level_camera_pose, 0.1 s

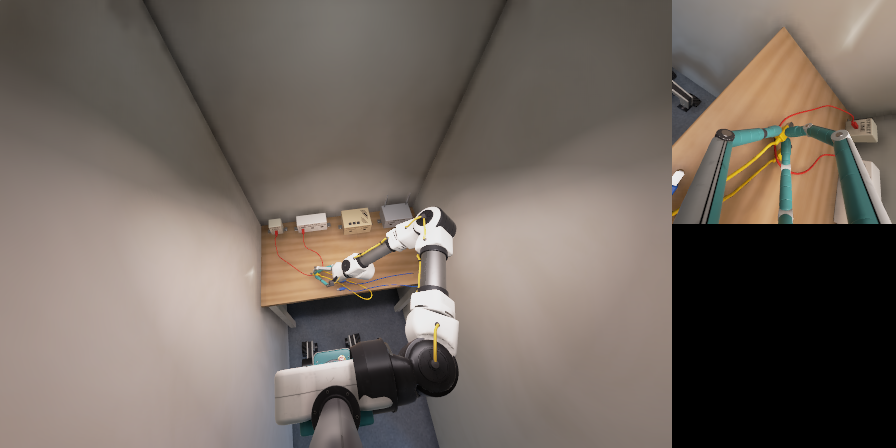R -98 1173 405, -70 69 17, -13 -36 92, 7, tips 0 -11 199, 7 4 196, -8 8 199. Base. Camera 1225, 0 86 51, 100 0 0
R476793351430569517487464592007t500500500i500500500m500500500 B500500500

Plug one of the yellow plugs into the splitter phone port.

R475792351427564526504466594000t500510496i499500500m509485494
